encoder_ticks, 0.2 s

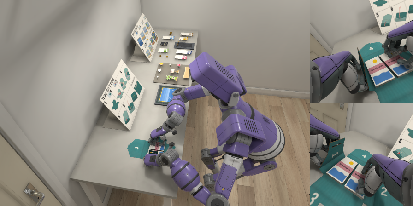R joints 88 19 -70 117 25 -92 85, 482 69 9, 0 25 -97, 100 -1 0, 10, tips 17 30 107, 17 65 108, 6 43 74, -10 40 66. L joints 59 54 -27 123 50 -72 42, 499 186 14, -3 -24 -97, -99 14 -1, 10, tips 18 -29 106, 18 -65 108, 7 -43 74, -10 -40 66. Torso joints 316. Base. Camera 398 848 1163, 8 -70 -71, -100 -7 -4
3050,2264,1246,3377,2334,996,3014,10,17,30,107,17,65,108,6,43,74,-10,40,66,2715,2663,1742,3452,2623,1229,2522,10,18,-29,106,18,-65,108,7,-43,74,-10,-40,66,316,0,0,2048

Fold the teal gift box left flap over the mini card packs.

3046,2265,1241,3373,2328,1001,3014,12,16,28,109,18,66,108,5,43,74,-10,40,67,2696,2670,1750,3463,2607,1256,2521,18,18,-21,107,17,-71,108,7,-43,74,-10,-40,67,315,0,0,2048
